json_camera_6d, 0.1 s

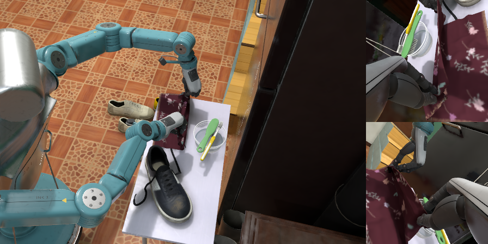R -14 29 1377, 25 37 89, 74 -67 7, 0, tips 14 40 125, 22 48 125, 6 49 126. L 21 -113 1511, -15 34 93, -55 -81 21, 0, tips 14 -39 125, 22 -48 125, 4 -48 126. Camera 1807, 6 -61 -79
{"right": {"position": [-0.014, 0.029, 1.377], "rotation": [-0.622, -0.644, 0.445, 0.742, -0.667, 0.070], "gripper": 0.000, "thumb": [0.014, 0.040, 0.125], "index": [0.022, 0.048, 0.125], "middle": [0.006, 0.049, 0.126]}, "left": {"position": [0.021, -0.113, 1.511], "rotation": [-0.824, 0.480, -0.303, -0.548, -0.810, 0.208], "gripper": 0.000, "thumb": [0.014, -0.039, 0.125], "index": [0.022, -0.048, 0.125], "middle": [0.004, -0.048, 0.126]}}

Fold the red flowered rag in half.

{"right": {"position": [-0.022, 0.031, 1.382], "rotation": [-0.626, -0.640, 0.447, 0.738, -0.670, 0.074], "gripper": 0.000, "thumb": [0.018, 0.066, 0.114], "index": [0.019, 0.031, 0.117], "middle": [0.005, 0.039, 0.121]}, "left": {"position": [0.012, -0.114, 1.514], "rotation": [-0.838, 0.473, -0.271, -0.518, -0.846, 0.128], "gripper": 0.000, "thumb": [0.017, -0.066, 0.113], "index": [0.018, -0.032, 0.117], "middle": [0.005, -0.039, 0.120]}}
